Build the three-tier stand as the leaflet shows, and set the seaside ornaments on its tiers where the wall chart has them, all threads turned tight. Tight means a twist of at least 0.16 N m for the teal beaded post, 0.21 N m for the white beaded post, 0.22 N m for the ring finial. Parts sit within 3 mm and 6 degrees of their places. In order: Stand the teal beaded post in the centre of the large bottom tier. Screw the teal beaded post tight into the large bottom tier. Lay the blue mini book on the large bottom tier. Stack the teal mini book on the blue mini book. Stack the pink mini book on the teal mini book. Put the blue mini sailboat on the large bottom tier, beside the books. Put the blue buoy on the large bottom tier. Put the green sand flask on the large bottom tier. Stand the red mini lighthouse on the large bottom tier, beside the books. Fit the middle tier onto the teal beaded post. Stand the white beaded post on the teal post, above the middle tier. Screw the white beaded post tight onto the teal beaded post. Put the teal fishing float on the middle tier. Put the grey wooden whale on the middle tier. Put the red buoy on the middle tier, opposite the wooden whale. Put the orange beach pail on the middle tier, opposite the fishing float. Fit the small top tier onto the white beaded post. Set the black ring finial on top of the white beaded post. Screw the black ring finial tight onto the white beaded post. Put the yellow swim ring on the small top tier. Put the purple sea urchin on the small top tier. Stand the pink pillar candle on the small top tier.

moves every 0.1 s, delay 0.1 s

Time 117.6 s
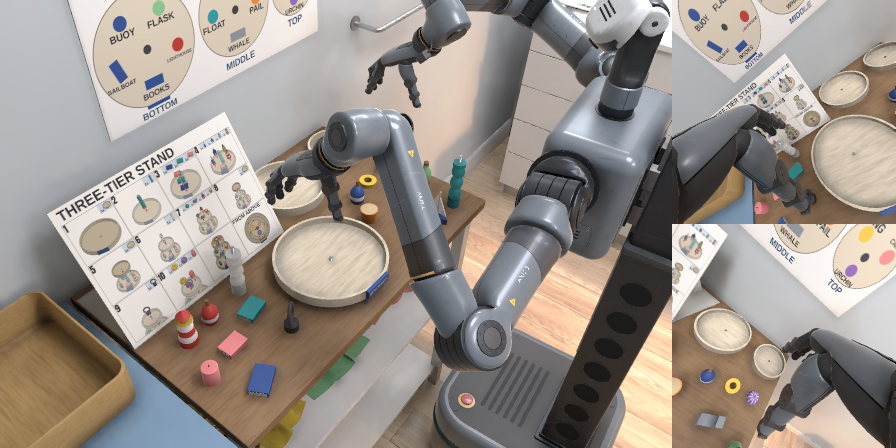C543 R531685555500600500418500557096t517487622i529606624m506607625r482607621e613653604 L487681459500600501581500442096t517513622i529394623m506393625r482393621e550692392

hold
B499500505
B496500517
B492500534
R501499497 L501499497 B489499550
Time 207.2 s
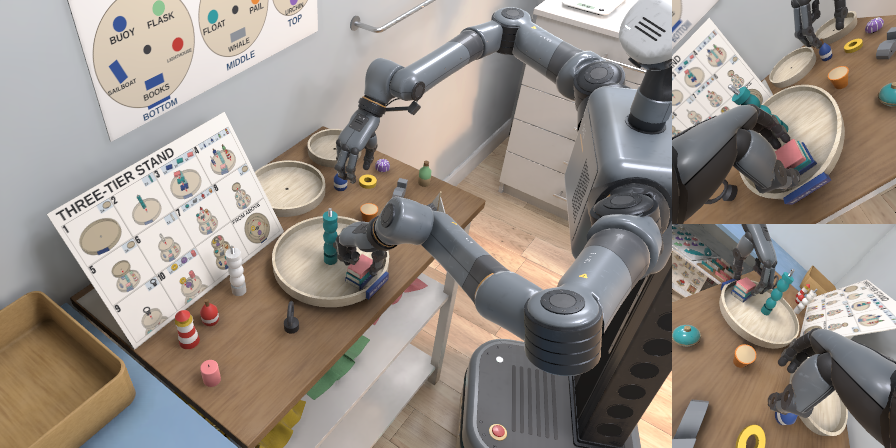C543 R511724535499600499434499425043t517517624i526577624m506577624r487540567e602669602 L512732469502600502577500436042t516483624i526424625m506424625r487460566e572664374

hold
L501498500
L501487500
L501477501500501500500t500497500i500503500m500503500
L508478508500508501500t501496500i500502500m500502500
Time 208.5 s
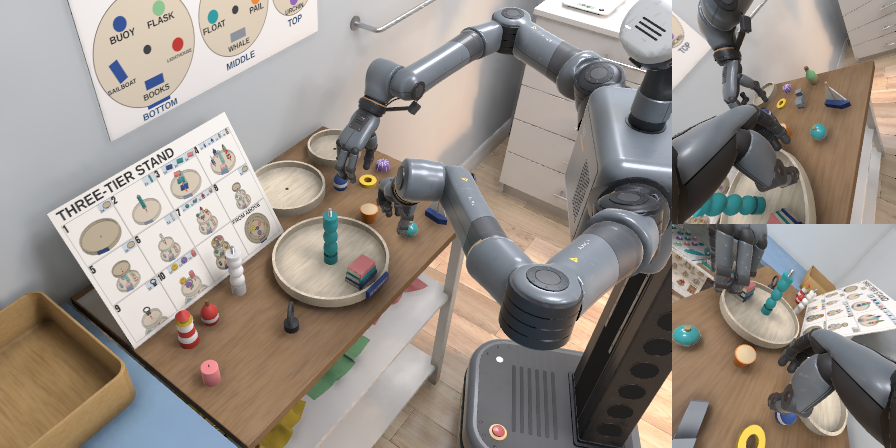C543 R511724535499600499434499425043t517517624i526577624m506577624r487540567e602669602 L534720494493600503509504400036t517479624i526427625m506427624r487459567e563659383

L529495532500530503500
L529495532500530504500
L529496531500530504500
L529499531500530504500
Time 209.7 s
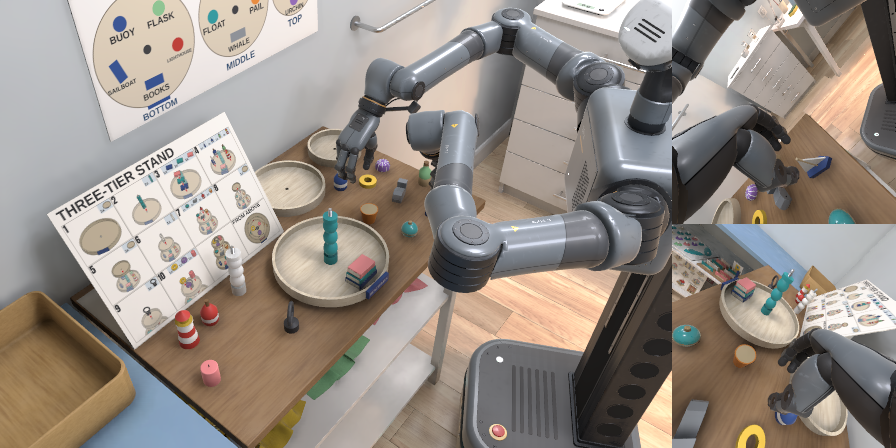C543 R511724535499600499434499425043t517517624i526577624m506577624r487540567e603669602 L558719520489599513429501430036t517479624i526427625m506427624r487459567e546666411

L500531500
L500537500
L499537500e499514502
L500535500500501500500
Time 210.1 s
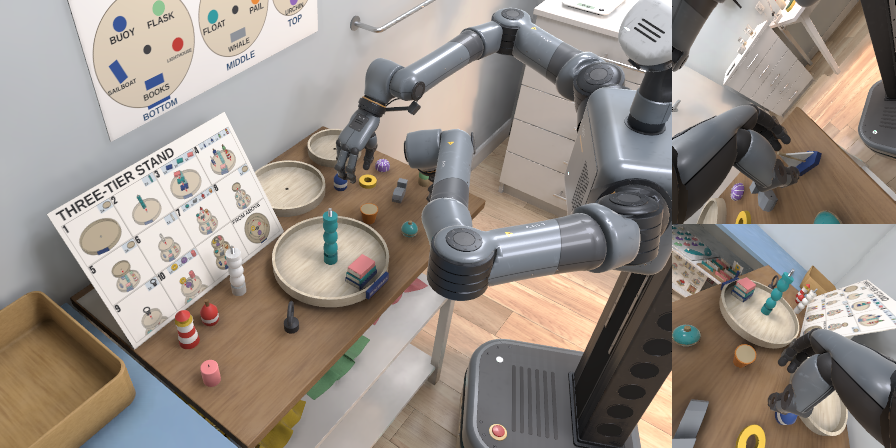C543 R511724535499600499434499425043t517517624i526577624m506577624r487540567e602669602 L558734520489599512429501429036t517479624i526427625m506427624r487459567e545672412

L501531500
L501518500
hold
L500500499501500501500
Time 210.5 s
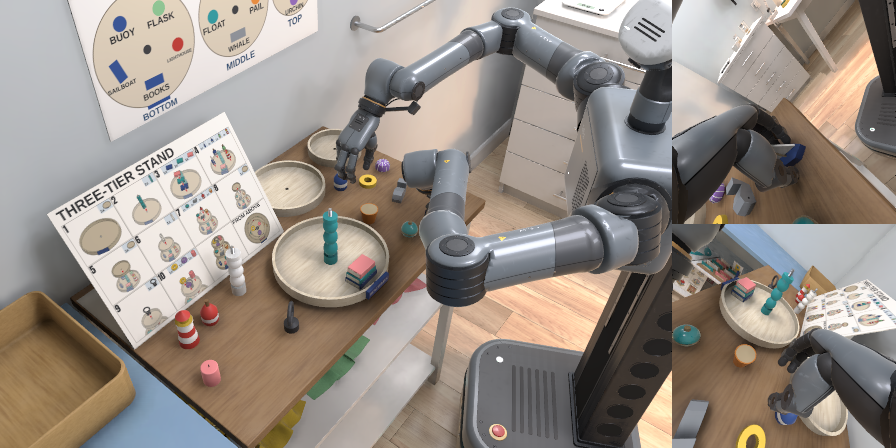C543 R511724535499600499434499425043t517517624i526577624m506577624r487540567e602669602 L558743520489599512429501430036t517479624i526427625m506427624r487459567e545677413

Lt500497500i500503500m500503500
L500500500t500495500i499506500m500505500
Lm500505500
Lt500496500i499506500m500505500
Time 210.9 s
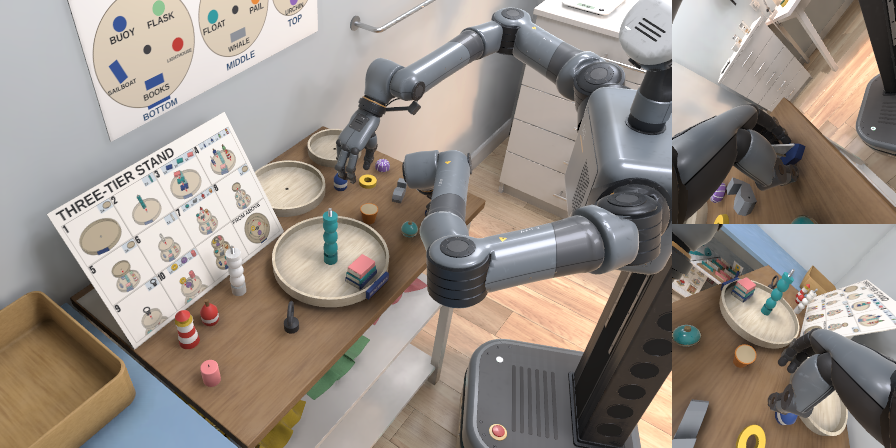C543 R511724535499600499434499425043t517517624i526577624m506577624r487540567e602669602 L558743520489598513429501430027t517475624i525432625m506432625r487459567e545677413

Lt500496500i499506500m500505500
Lt500496500i499506500m500505500
Lt500501500m500505500
Lt500498499i500503499m500501499
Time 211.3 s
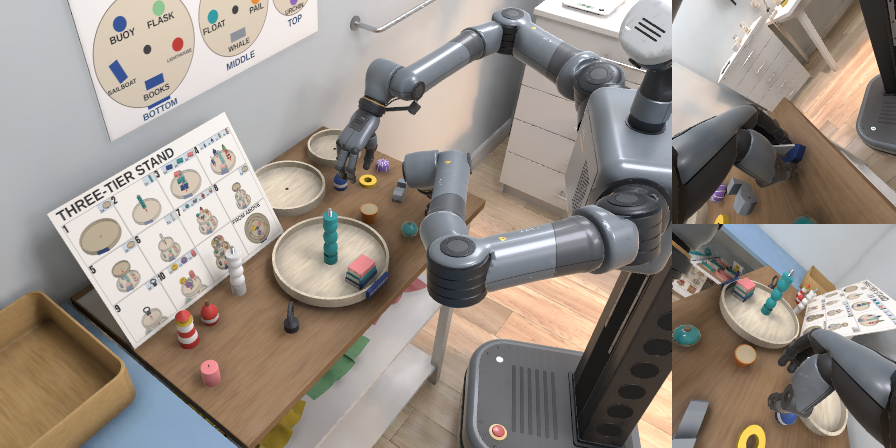C543 R511724535499600499434499425043t517517624i526577624m506577624r487540567e602669602 L558743520489598513429501430021t517474624i525437625m506437625r487459567e545677413

Lt501492498i500504499m500501499r500500498
Lt501487497i500504498m500502498r500500497
Li500505498m500504498r500500497
Li500506498r500500497
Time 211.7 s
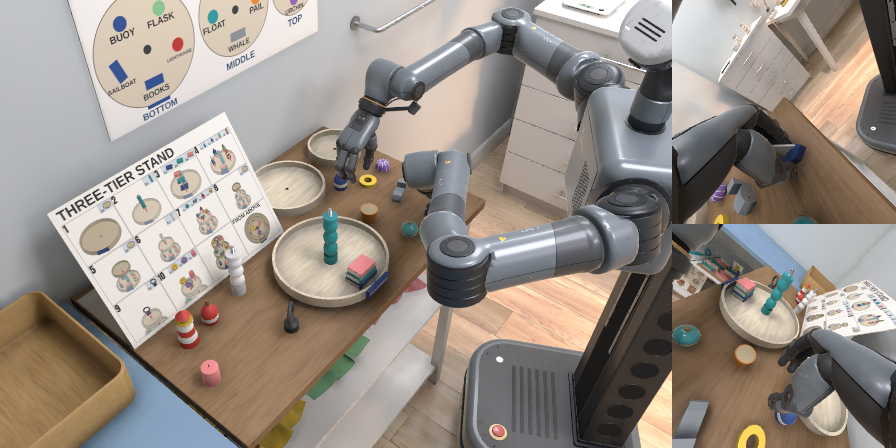C543 R511724535499600499434499425043t517517624i526577624m506577624r487540567e602669602 L558743520489599513429501430019t517472623i525437625m506436624r487459564e545677413

Lm500505499r500500497
Lr500500497
Lr500500497
L500497499
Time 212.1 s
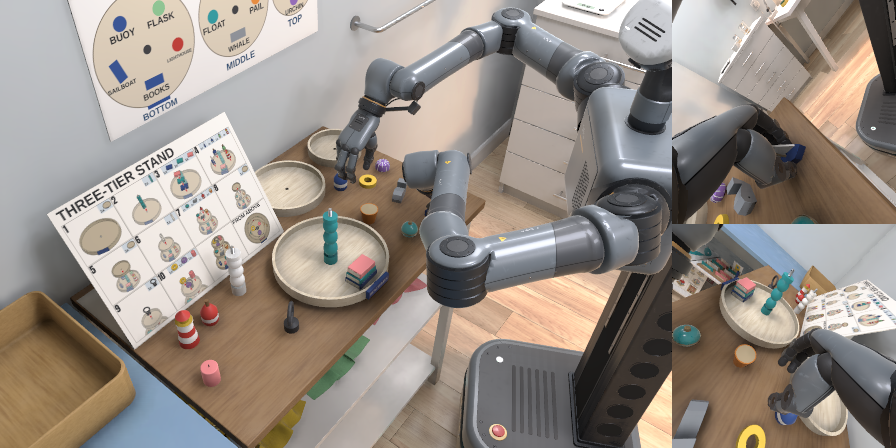C543 R511724535499600499434499425043t517517624i526577624m506577624r487540567e602669602 L558743520489598513429501430019t517472623i525437625m506437625r487459560e545677413

L498485495r500499497
L494473488500498500500
L489469476500496500500
L485472465500496500500r500499499e514482466
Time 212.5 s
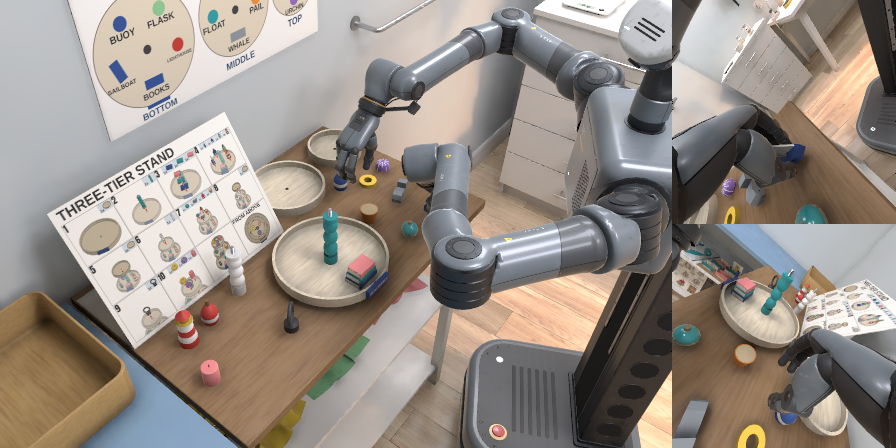C543 R511724536499600499434499425043t517517624i526577624m506577624r487540567e603669602 L554732513488598513431501427019t517472623i525437625m506437625r487458558e548672406

L480480459499495500500e518484463
L476488458499494499500e521487463
L472493458500493499500
L469495460500493500500
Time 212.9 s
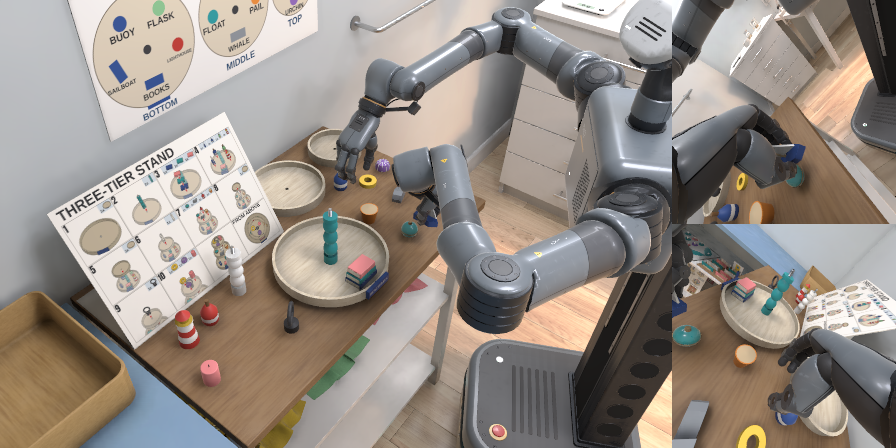C543 R511724535499600499434499425043t517517624i526577624m506577624r487540567e602669602 L545727497487598512437502422019t517472623i525437625m506437625r486458557e557666390

L467496461499493500500
L465496462499494500500
L463497464499494500500
L461497467499493500500e510496490
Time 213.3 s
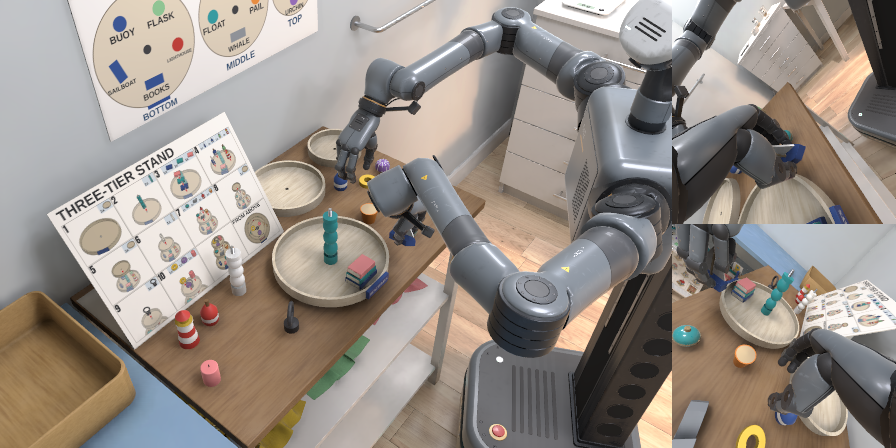C543 R511724535499600499434499425043t517517624i526577624m506577624r487540567e602669602 L530725480486598511445501416019t517472623i525437625m506437625r486458557e564665381

L459496469500493500500e506495495
L458496471500493500500
L457496473499493500500
L456497475499493500500
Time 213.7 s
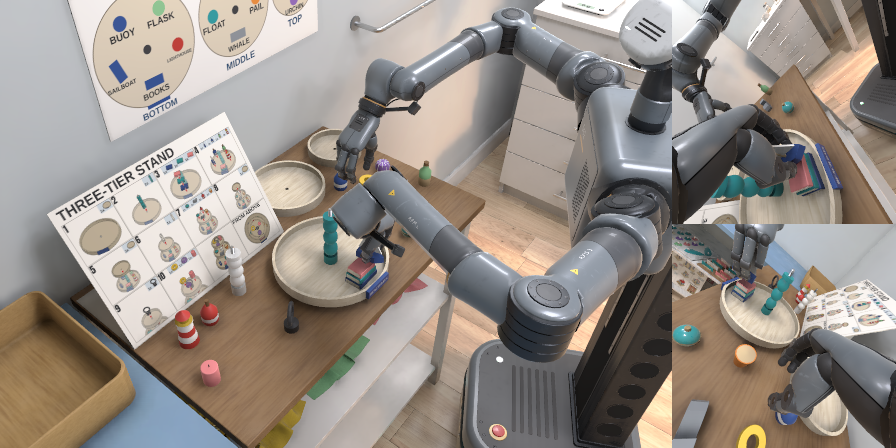C543 R511724535499600499434499425043t517517624i526577624m506577624r487540567e602669602 L509723466485598509456501410019t517472623i525437625m506437625r486458557e565664380

L455501479500493500500
L454505483500494500500
L458512489500495501500
L466517496499495501500e485510517
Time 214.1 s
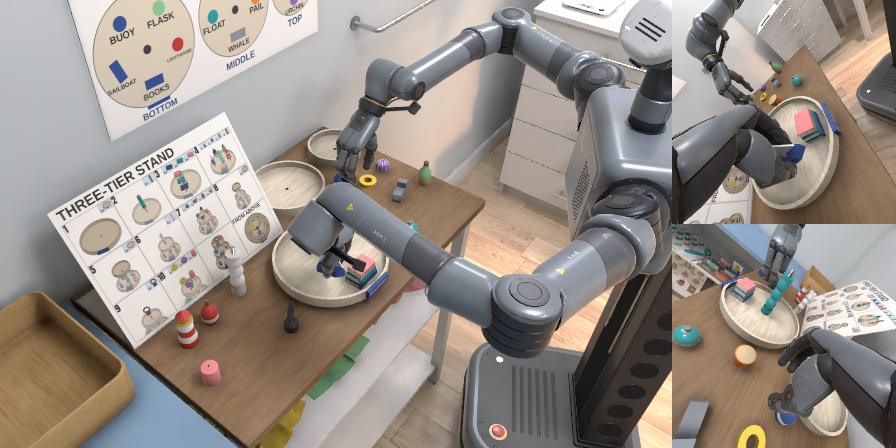C543 R511724535499600499434499425043t517517624i526577624m506577624r487540567e602669602 L492726459484598508463502407019t517472623i525437625m506437625r486458557e560669386

L483520505e490506513
L498519512500499501500
L504512510
hold
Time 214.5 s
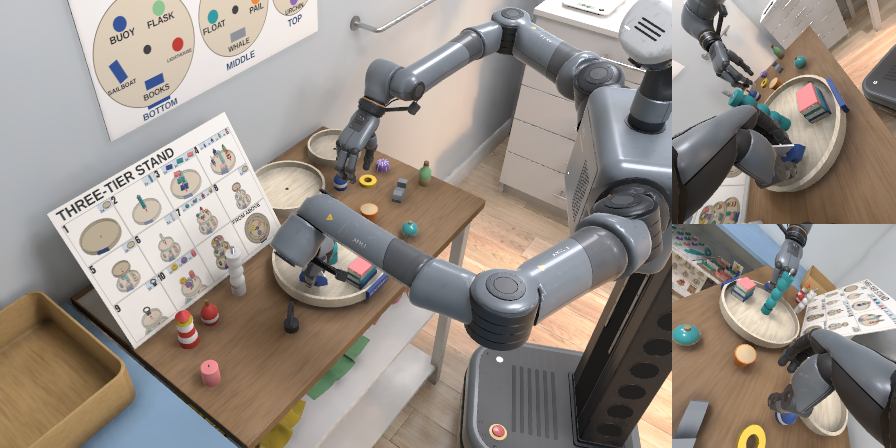C543 R511724536499600499434499425043t517517624i526577624m506577624r487540567e602669602 L488733462484598507465501406019t517472623i525437625m506437625r486458557e556672389

hold
hold
L500507501499498500500
L500513501499497500500
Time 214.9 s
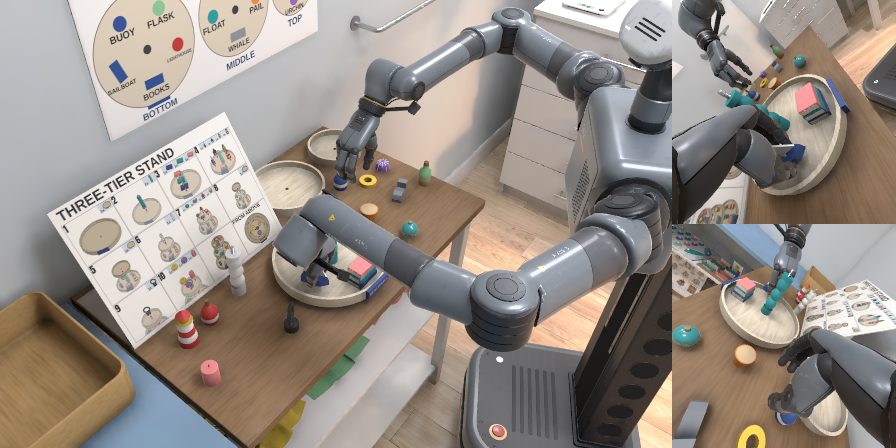C543 R511724535499600499434499425043t517517624i526577624m506577624r487540567e602669602 L488735463484599506467500406019t517472623i525437625m506437625r486458557e556672389

L500513501
L500509500t501492498i500504499m500504498
Lt500497500i500501500m500501500
Lt500501500i500499500m500499500
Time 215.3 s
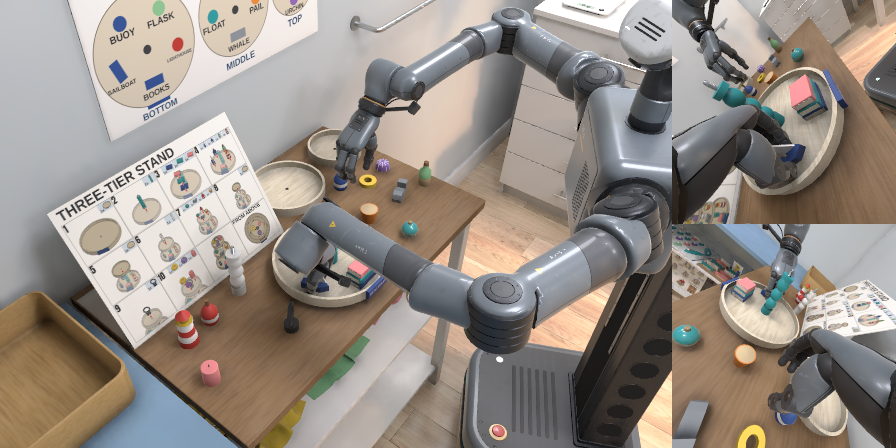C543 R511724535499600499434499425043t517517624i526577624m506577624r487540567e602669602 L488738463483598506468500405020t517473623i525437625m506437624r486458557e556673389

Lt500501500i500499500m500498500
Lt500502500i500498500m500498500
Lt500502500i500497500m500497500
Lt500502500i500496500
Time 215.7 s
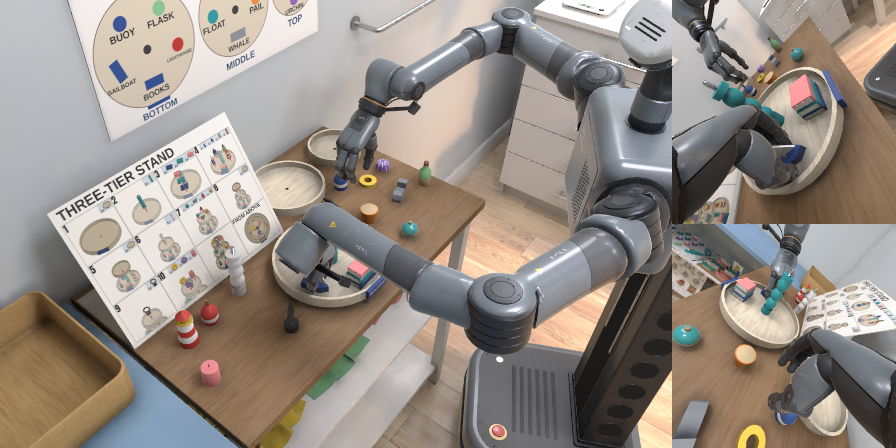C543 R511724535499600499434499425043t517517624i526577624m506577624r487540567e602669602 L488738463484598506468500405025t516475624i525435624m506433625r486458557e556673389

Lt500501500
Lt500499500i500497500
hold
hold
R494500508501496500500 L500488500
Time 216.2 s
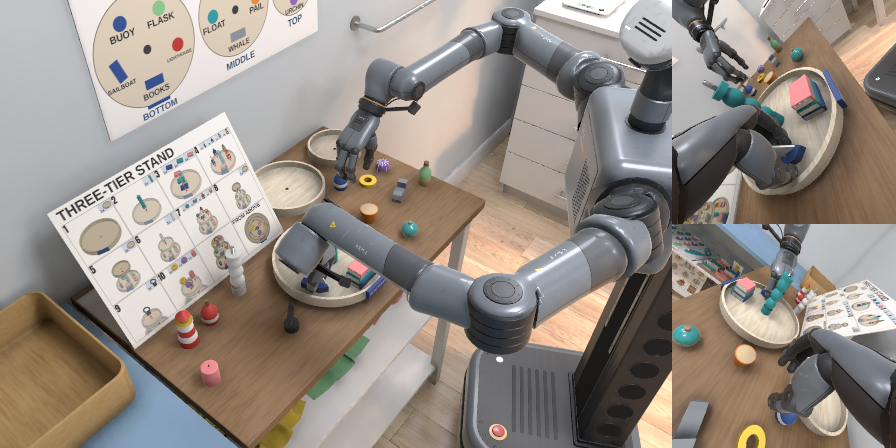C543 R511724536499600499434499424043t517517624i526577624m506577624r487540567e602669602 L488738463484598506468500405026t516475624i525432624m506433625r486458557e556673389

R487500517501491500500 L500474500
R483500523500487500500 L500465500i500499500m500499500r500501503
R482500524500486500500 L500461501499499500500t500502500i500497500m500497500r500501505e502482499
R484500520500488500500 L495458498500495499500t500508500i501492500m500492500r500501505e501482500
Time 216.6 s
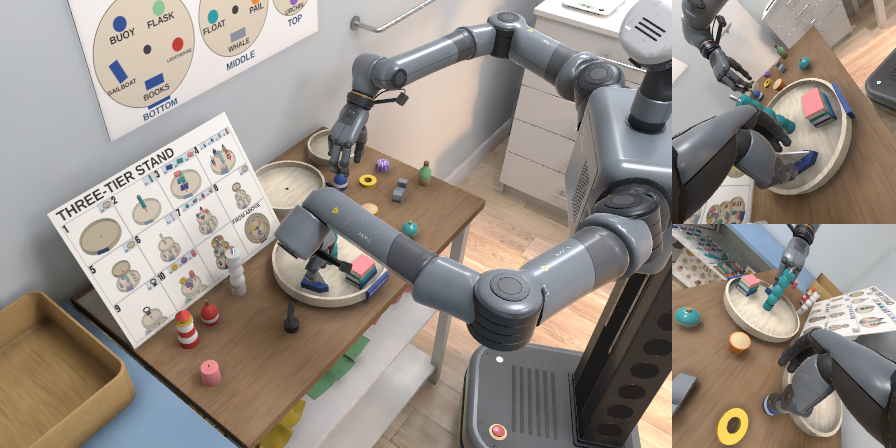C543 R505724544499600500448500415043t517517624i526577624m506577624r487540567e598672600 L488725463483598505468500405028t516475624i526431624m506431625r487459560e557668388

R488500515500491500500 L490459495500490498500r500501505e502484500
R494499508500495500500 L483474491501482496500m500495500r500501505e501490500
L476489488501475495500i500499500e501495500
L471498487501471495500e500497501
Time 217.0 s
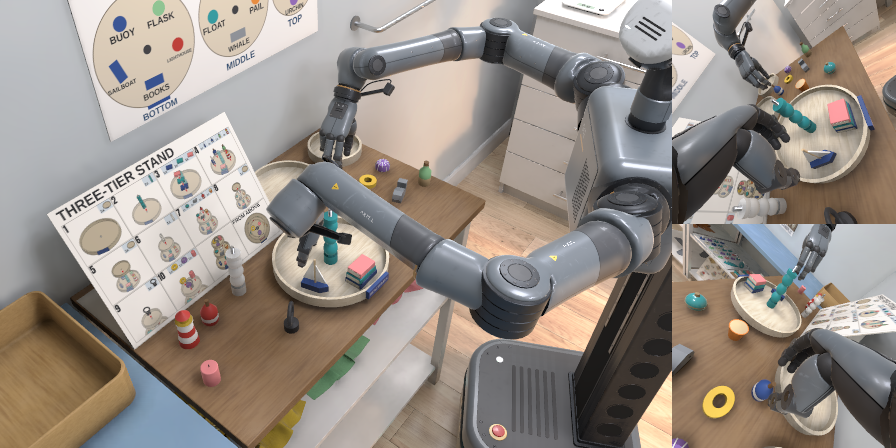C543 R501724548500600499455499411043t517517624i526577624m506577624r487540567e595673597 L481713459488599503494502400042t516482624i526424624m506424625r487460566e558663389

L471500487501471495500e500496502
L471500486501471496500
L471499486501471496500
L471500486502471496500
